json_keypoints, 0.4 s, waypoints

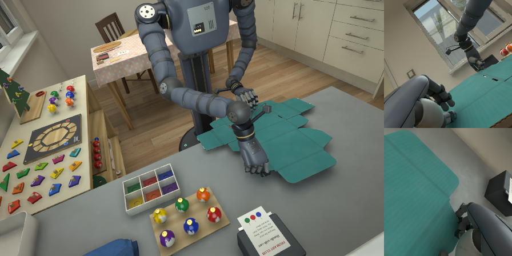R 666 -95 779, -24 -2 -97, 97 9 -24, 33, tips 15 14 109, 15 80 110, 6 44 75, -10 40 66, -21 39 60. L 374 65 772, 81 -9 -58, -57 8 -81, 5, tips 15 -37 125, 21 -58 125, 4 -57 126, -13 -58 122, -28 -60 110. Base. Camera 1078 -373 1410, -74 17 -65, 36 92 -17
{"right": {"points": [693.9, -92.3, 895.9, 640.0, -97.3, 785.6, 691.2, -92.5, 773.0], "thumb": [15.3, 14.1, 108.7], "index": [15.3, 80.4, 109.8], "middle": [6.2, 43.6, 74.8], "ring": [-10.2, 40.4, 66.4], "little": [-20.9, 39.4, 59.7]}, "left": {"points": [276.5, 75.7, 841.2, 366.4, 66.0, 761.3, 381.0, 64.1, 782.0], "thumb": [15.2, -37.2, 124.5], "index": [21.2, -57.8, 125.1], "middle": [4.0, -57.5, 125.7], "ring": [-12.5, -57.7, 121.8], "little": [-27.8, -60.1, 109.6]}, "base": [0.0, 0.0, 0.000]}

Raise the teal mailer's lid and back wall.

{"right": {"points": [694.6, -91.7, 895.6, 640.5, -96.6, 785.5, 691.2, -91.8, 772.9], "index": [15.4, 78.8, 109.6], "middle": [5.9, 43.5, 74.1], "ring": [-10.3, 40.5, 66.6], "little": [-21.2, 39.4, 59.5]}, "left": {"points": [274.3, 74.7, 845.3, 363.2, 64.8, 763.9, 380.0, 62.7, 787.8], "thumb": [14.2, -33.2, 124.6], "index": [21.2, -57.7, 125.1], "middle": [4.1, -57.4, 125.8], "ring": [-12.5, -57.6, 121.9]}, "base": [0.1, 0.0, 0.000]}
